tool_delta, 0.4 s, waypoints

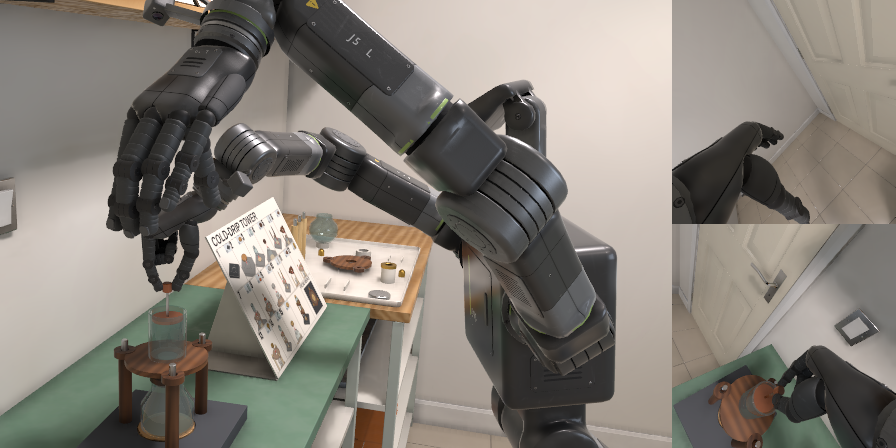R -229 335 977, -4 100 0, -97 -4 -26, 2, tips 16 34 124, 16 59 126, 7 44 67, -10 41 59, -21 41 53. L -134 130 581, 0 100 0, 43 0 90, 96, tips 15 12 123, 21 -106 124, 4 -106 125, -13 -107 122, -28 -104 102. Base. Camera 597, 1 23 97, 100 -6 0

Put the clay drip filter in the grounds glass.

R500500510500500500498t501507498i501493498m500500500r500500500l500500500 L500500500 B500500500
